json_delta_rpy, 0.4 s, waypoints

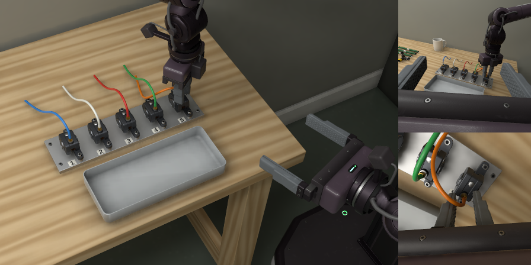R 447 -352 70, 0 0 -100, -81 -59 0, 24. L 468 24 333, 31 -95 -7, -95 -31 -2, 110. Camera 922 453 1084, -35 -53 -78, -87 49 5

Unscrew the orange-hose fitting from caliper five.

{"right": {"position": {"x": -0.2, "y": 0.6, "z": -0.6}, "rotation": {"roll": 0.0, "pitch": 0.1, "yaw": -50.9}}, "left": {"position": {"x": -0.1, "y": -0.4, "z": 0.1}, "rotation": {"roll": 0.0, "pitch": -0.1, "yaw": 0.0}}}
